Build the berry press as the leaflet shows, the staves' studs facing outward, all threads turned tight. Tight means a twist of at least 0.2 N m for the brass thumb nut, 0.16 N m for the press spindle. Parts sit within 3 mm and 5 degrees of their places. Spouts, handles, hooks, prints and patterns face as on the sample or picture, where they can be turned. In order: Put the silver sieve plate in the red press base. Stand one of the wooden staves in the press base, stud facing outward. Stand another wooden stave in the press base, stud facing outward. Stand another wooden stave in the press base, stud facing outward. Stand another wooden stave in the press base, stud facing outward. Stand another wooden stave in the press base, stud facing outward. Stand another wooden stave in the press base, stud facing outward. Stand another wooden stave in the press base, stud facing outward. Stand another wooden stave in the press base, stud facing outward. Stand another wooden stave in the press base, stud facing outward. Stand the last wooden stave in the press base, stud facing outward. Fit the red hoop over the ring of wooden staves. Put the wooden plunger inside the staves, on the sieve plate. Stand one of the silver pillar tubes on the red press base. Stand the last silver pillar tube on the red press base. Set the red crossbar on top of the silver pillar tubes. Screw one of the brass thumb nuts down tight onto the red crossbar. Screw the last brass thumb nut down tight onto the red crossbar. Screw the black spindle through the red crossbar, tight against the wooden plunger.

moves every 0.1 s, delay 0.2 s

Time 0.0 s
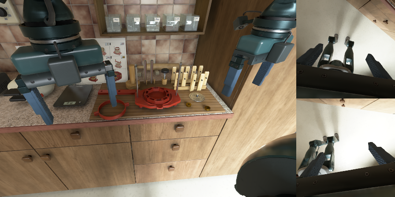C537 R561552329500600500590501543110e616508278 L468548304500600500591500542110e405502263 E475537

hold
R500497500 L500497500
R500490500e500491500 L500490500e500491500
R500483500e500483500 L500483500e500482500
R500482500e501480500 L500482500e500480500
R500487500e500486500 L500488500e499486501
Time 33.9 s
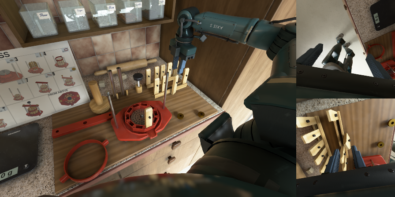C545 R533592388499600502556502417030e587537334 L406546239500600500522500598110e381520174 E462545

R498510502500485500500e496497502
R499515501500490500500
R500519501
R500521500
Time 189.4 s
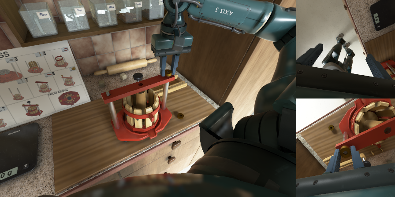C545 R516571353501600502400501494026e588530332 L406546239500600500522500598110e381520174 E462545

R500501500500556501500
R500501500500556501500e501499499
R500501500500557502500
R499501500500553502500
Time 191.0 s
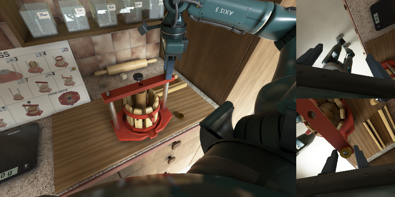C545 R516572352501600501497499600040e588530332 L406546239500600500522500598110e381520174 E462545

R500500500501485500500e501498499
R500500500501472500500
R500500500500460500500
R500500500500453499500
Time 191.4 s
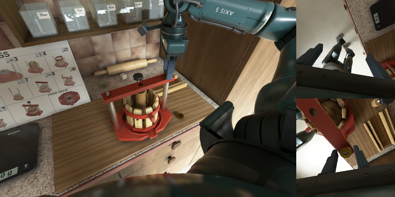C545 R517572352500600502481498598040e589530332 L406546239500600500522500598110e381520174 E462545

R500500500501450499500
R500500500501450500500e500498499
R500500500500455500500
R500499500500464500500
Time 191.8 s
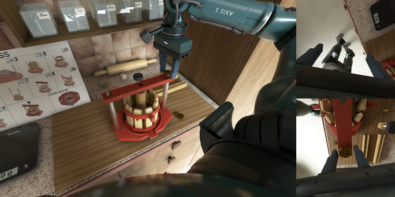C545 R517572352501600501424500565040e589530332 L406546239500600500522500598110e381521174 E462545

R500500500501479500500
hold
R500500500500499500500
R500500500500500499493
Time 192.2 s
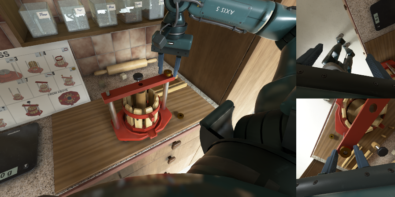C545 R517571352500600502404500527040e589530332 L406545239500600500522500598110e381520174 E462545

hold
R500501500500501500493
hold
R500500500500500500493
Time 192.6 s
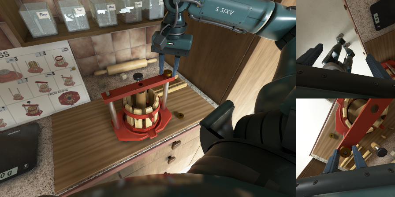C545 R517571352501600502404500527029e588530332 L406545239500600500522500598110e381520174 E462545

hold
R500500500500501500493
R500500500500506500500
R500500500499512500500
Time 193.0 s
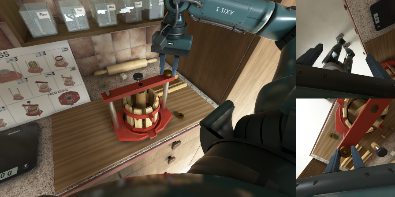C545 R517571352501600502404500527028e588530332 L406545239500600500522500598110e381520174 E462545

R500500500499514500500
R500500500500514500500
R500500500500509500500
hold
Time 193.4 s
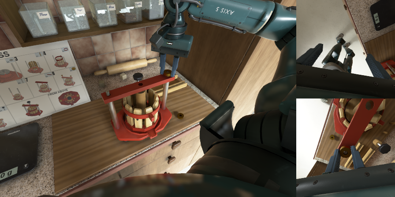C545 R517571353501600502409500542028e588530332 L406545239500600500522500598110e381520174 E462545

hold
R500500500500520501505
R500500500499539501500
R500500500499548501500
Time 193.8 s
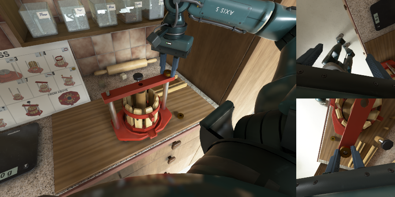C545 R517571352501600502413500549028e588530332 L406545239500600500522500598110e381520174 E462545

R500500500499549501500e501498499
R500500500499549501500
R500500500499546500500
R500500500500530500500
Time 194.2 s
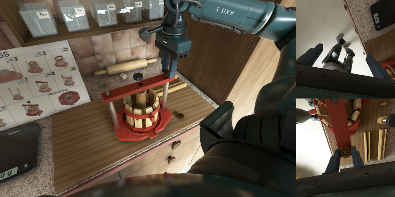C545 R517571353500600501464499593028e589530332 L406546239500600500522500598110e381520174 E462545

hold
hold
hold
R500500500500500500512
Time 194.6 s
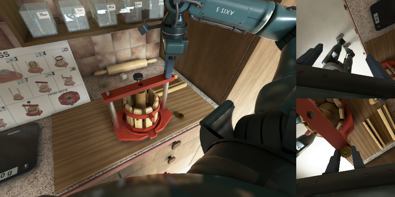C545 R517571352501600502499498600028e588530332 L406546239500600500522500598110e381520174 E462545

hold
hold
hold
R500500500500499500500
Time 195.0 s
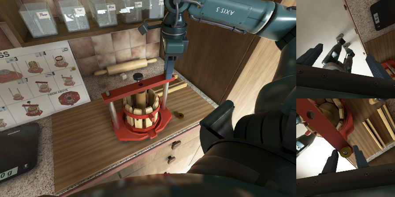C545 R517571352501600502499498600040e588530332 L406546239500600500522500598110e381520174 E462545

R500500500500498500500
R500500500500490500500
R500500500500478500500
R500500500500465500500
R500500500500455499500e500498500
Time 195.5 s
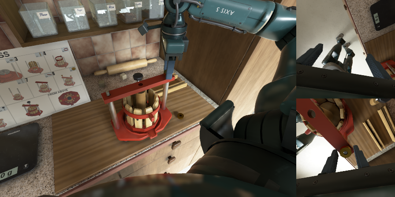C545 R517571352500600502488498599040e589530332 L406546239500600500522500598110e381520174 E462545

R500500500501449499500
R499499500501447500500
R500500500500447500500
R500500500500447499500
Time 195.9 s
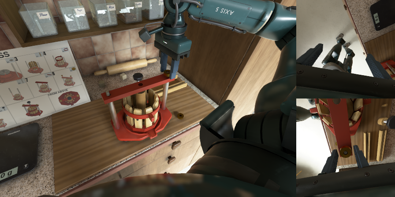C545 R517571352501600502430499572040e588530332 L406546239500600500522500598110e381520174 E462545

R500500500501447499500
R500500500501447500500e501499499
R501500500501447500500
R500500500501447500500
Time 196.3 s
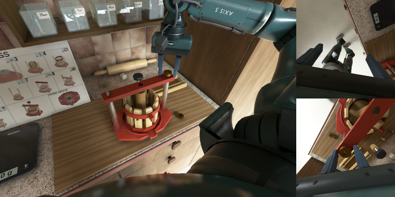C545 R516571352501600501400501503040e588531332 L406546239500600500522500598110e381520174 E462545

R500500500500447499500
R500500500500447499500
R500500500501447499500e499498500
R500500500501447500500
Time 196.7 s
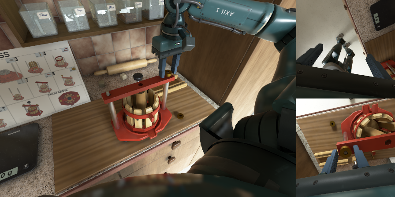C545 R517571352501600501426501433040e588531332 L406546239500600500522500598110e381520174 E462545

R500500500501446500500
R500500500500446500500
R500500500500447499500
R500500500501447499500
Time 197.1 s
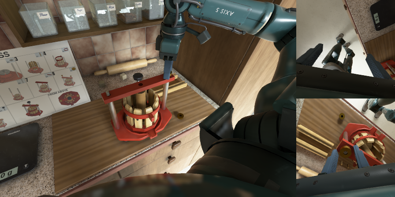C545 R517571352500600502494502400040e588531332 L406546239500600500522500598110e381520174 E462545

R500500500501447499500e500499500
R500500500500447500500
R500500500500447500500
R500501500501447499500
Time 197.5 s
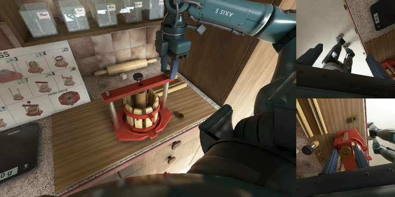C545 R517571352501600502565501424040e588531332 L406546239500600500522500598110e381520174 E462545

R500500500501447499500e500499500
R500500500500447499500
R500499500500447500500
R500500500501447500500
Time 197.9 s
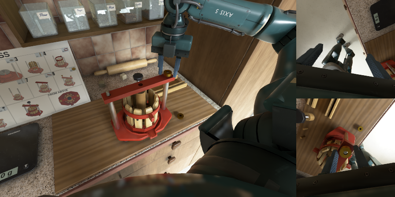C545 R517572352501600501600500490040e588532332 L406546239500600500522500598110e381520174 E462545

R500500500501451499500
R500500500501458499500e500499500
R500500500500471499500
R500500500500486500500
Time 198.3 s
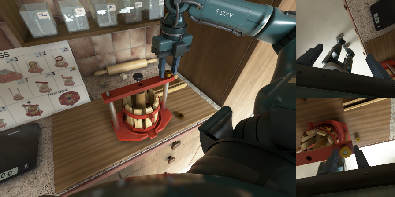C545 R516572352501600502581499559040e588532333 L406546239500600500522500598110e381520174 E462545

hold
hold
R500500500500500500495
hold
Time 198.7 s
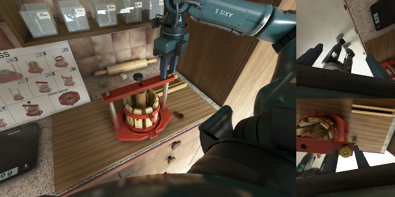C545 R516572352500600502568499573040e588532332 L406546239500600500522500598110e381520174 E462545

R500500500500500500495
R500500500500500500495
R500500500500500500495
R500500500500500500495
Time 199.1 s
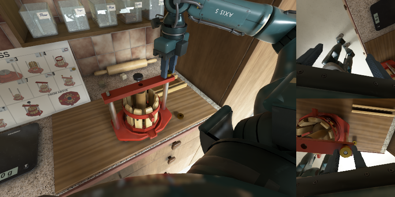C545 R516572352500600501568499574030e588532332 L406546239500600500522500598110e381520174 E462545

hold
hold
R500500500500507500495
R500500500500520500500
R500500500499533500500
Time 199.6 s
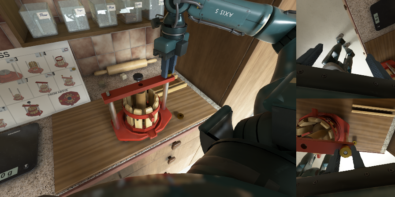C545 R516572352500600502568499573028e588532332 L406546239500600500522500598110e381520174 E462545

R500500500499542501500
R500500500499547501500e500497499
R500500500500550501500
R500500500500550501500
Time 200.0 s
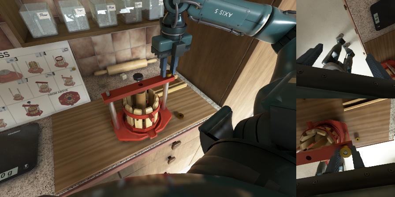C545 R517572352501600501595499531028e588532333 L406546239500600500522500598110e381520174 E462545

R500500500500550501500
R500500500500550502500
R500500500500550502500
R500500500500549502500e502498498
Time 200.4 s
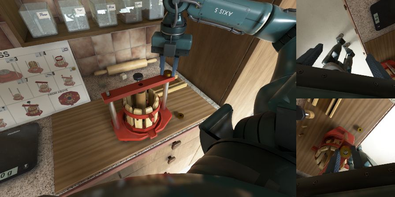C545 R517571352502600501592499460028e588531333 L406546239500600500522500598110e381520174 E462545

R500500500500549501500
R500500500500550501500
R500500500500550501500
R500500500500546501500
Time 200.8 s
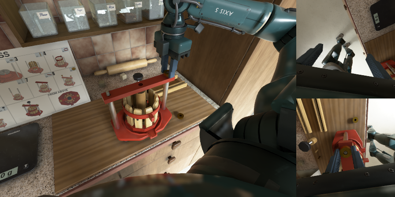C545 R516572352501600501543501410028e588531332 L406546239500600500522500598110e381520174 E462545

R500500500500539501500
R500500500500527501500
R500500500500513500500
hold
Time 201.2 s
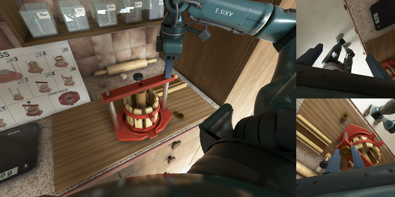C545 R516572352501600502483502401028e588531332 L406546239500600500522500598110e381520174 E462545

hold
R500500500499516500500e501496499
R500500500499533500500
R500500500499541501500
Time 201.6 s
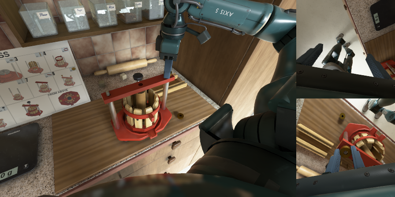C545 R516572352501600502475502403028e588531332 L406546239500600500522500598110e381520174 E462545

R500500500499539501500
R500500500499525501500
hold
hold
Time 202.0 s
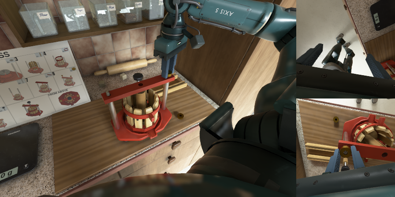C545 R517572352501600502428502431028e588531332 L406546239500600500522500598110e381520174 E462545

hold
R500500500500517501500
R500500500500533501500
R500500500499541501500
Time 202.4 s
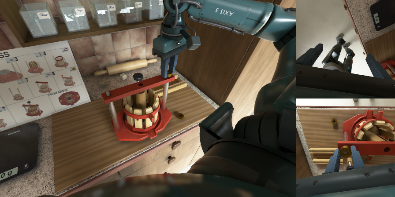C545 R517572352501600502425502434028e588531332 L406546239500600500522500598110e381520174 E462545

R500500500499538501500
R500500500500524501500
R500500500500509501500
R500500500500502501500
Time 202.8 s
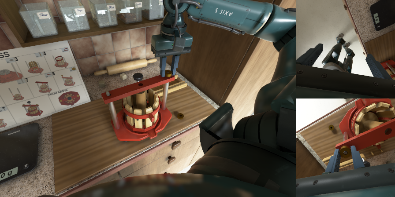C545 R517572352501600501401501483028e588531332 L406546239500600500522500598110e381520174 E462545

hold
hold
R500500500500516501500e502497498
R500500500500533501500
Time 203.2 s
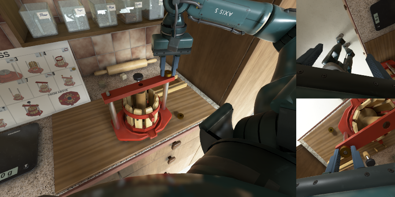C545 R517572352501600501401501487028e588531332 L406546239500600500522500598110e381520174 E462545

R500500500500541501500
R500500500500538502500
R500500500500525502500
hold
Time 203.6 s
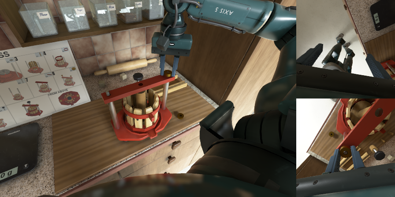C545 R517572352502600501405501531028e588530332 L406546239500600500522500598110e381520174 E462545

hold
hold
R500500500500516501500
R500500500500533501500
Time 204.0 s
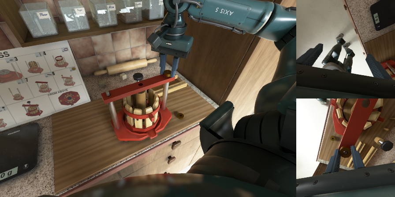C545 R517572352501600501411500545028e588530332 L406546239500600500522500598110e381520174 E462545

R500500500500541501500
R500500500500541501500e500497499
R500500500500542501500
R500500500500539501500
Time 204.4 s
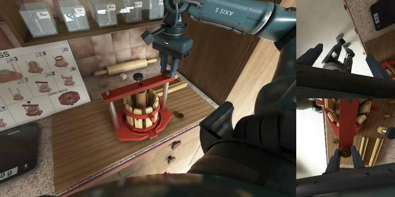C545 R517572352501600501439500579028e588530332 L406546239500600500522500598110e381520174 E462545

R500500500500525500500
hold
hold
hold
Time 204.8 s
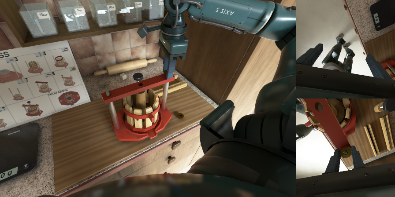C545 R517572352501600501480499598028e588530332 L406546239500600500522500598110e381520174 E462545

R500500500500500500512
hold
hold
hold
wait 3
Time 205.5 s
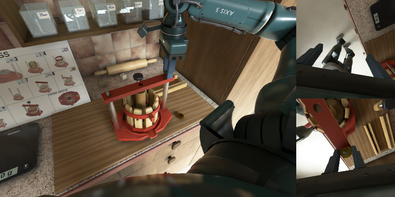C545 R517572352501600501480499598039e588530332 L406546239500600500522500598110e381520174 E462545

hold
R500500500500499500500
R500500500500498500500
R500500500500490500500
R500500500500478500500
R500500500500465500500
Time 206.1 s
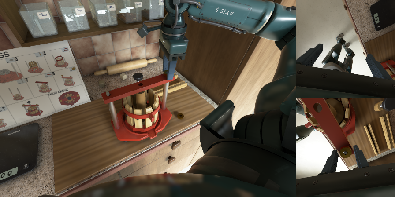C545 R517572352501600501477499597040e588530332 L406546239500600500522500598110e381520174 E462545

R500500500501455500500
R500500500501449500500
R500500500501447499500e499497500
R500499500501447499500
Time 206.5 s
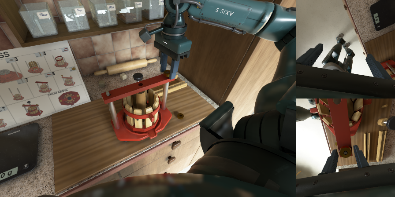C545 R517572352500600502430499572040e589531332 L406546239500600500522500598110e381520174 E462545

R500499500501448499500
R500500500500447499500
R500500500500447500500
R500500500500447500500
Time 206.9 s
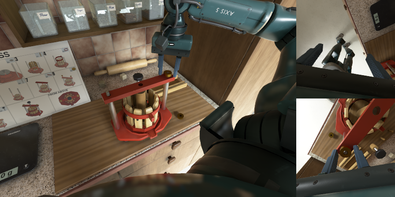C545 R517572352501600502400501504040e588531332 L406546239500600500522500598110e381520174 E462545

R500500500501447500500
R500500500501447499500e500499500
R500500500501447499500
R500500500500447499500
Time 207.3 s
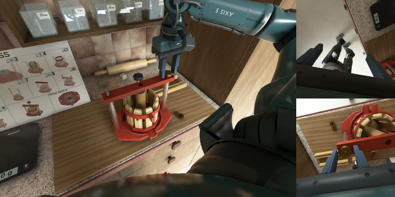C545 R516572352500600501426501433040e588531332 L406546239500600500522500598110e381520174 E462545

R500501500500447500500
R500500500500447500500e501499499
R500500500501447500500
R500499500501447500500
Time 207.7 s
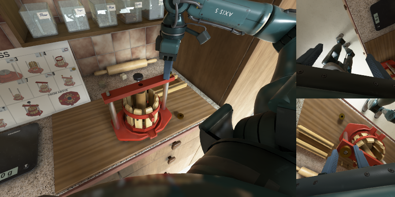C545 R516572352500600501493501400040e588531332 L406546239500600500522500598110e381521174 E462545

R500500500501447499500
R500501500501447499500
R500500500500447499500e500498500
R500500500500447499500
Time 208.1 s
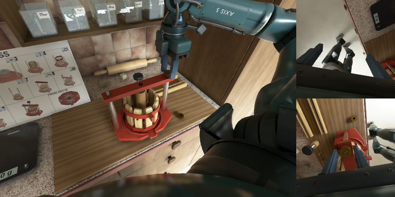C545 R516571352500600502564501423040e588532332 L406545239500600500522500598110e381520174 E462545

R500500500501448500500
R500500500501452500500
R501500500500458499500
R500500500500471499500
